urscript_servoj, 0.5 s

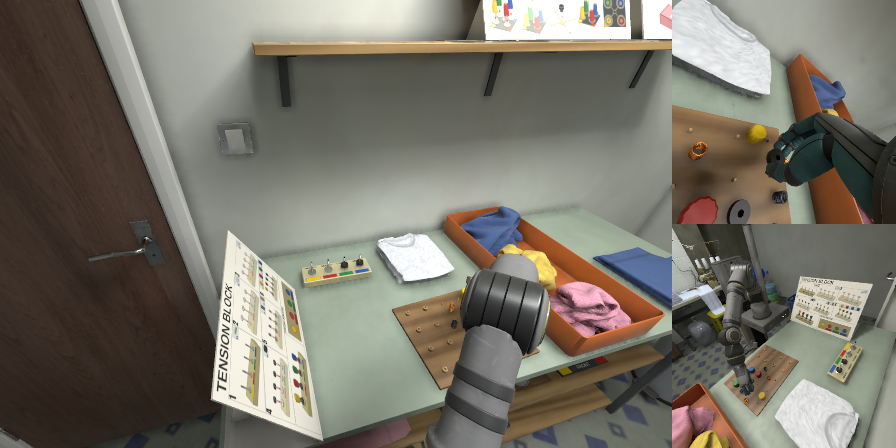R joints 42 40 -12 84 39 25 -44, 448 -419 866, 0 0 -100, 81 -59 0, 19, tips 13 23 104, 20 54 105, 5 54 105. Torso joints 490. Base. Camera 25 134 1481, 80 -22 -56, -27 -96 0
servoj([0.7384, 0.6897, -0.2133, 1.4644, 0.6789, 0.4379, -0.7652])
rq_move(196)
set_thumb([0.013, 0.023, 0.104])
set_index([0.020, 0.054, 0.105])
set_middle([0.005, 0.054, 0.105])
set_torso([0.490])
set_base([0.000, 0.000, 0.0000])

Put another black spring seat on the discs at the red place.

servoj([0.4814, 0.5302, -0.2981, 1.5197, 0.5222, 0.5170, -0.5486])
rq_move(244)
set_thumb([0.014, 0.033, 0.102])
set_index([0.019, 0.050, 0.104])
set_middle([0.005, 0.049, 0.103])
